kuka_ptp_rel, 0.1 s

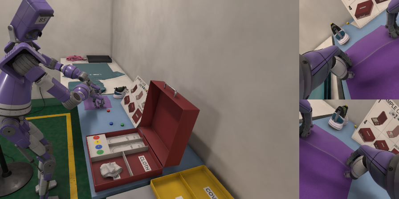R joints 57 10 -70 83 4 -81 77, 495 29 15, 0 0 -100, 98 -18 0, 21, tips 15 28 125, 23 64 126, 6 64 125, -10 40 66. L joints 60 47 -68 89 34 -44 42, 530 215 15, 0 0 -100, -98 19 0, 21, tips 15 -28 125, 23 -63 126, 6 -64 125, -10 -41 66. Torso joints 493. Base. Camera 68 -1359 806, 51 74 -44, 85 -52 10

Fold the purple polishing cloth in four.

R: GRIP(11.4)
R: SET_thumb({thumb_x 0.0, thumb_y 1.2, thumb_z 0.0})
R: SET_index({index_x 0.0, index_y -1.8, index_z 0.0})
R: SET_middle({middle_x 0.0, middle_y -1.5, middle_z 0.0})
L: GRIP(11.2)
L: SET_thumb({thumb_x 0.0, thumb_y -1.2, thumb_z 0.0})
L: SET_index({index_x 0.0, index_y 1.7, index_z 0.0})
L: SET_middle({middle_x 0.0, middle_y 1.5, middle_z 0.0})
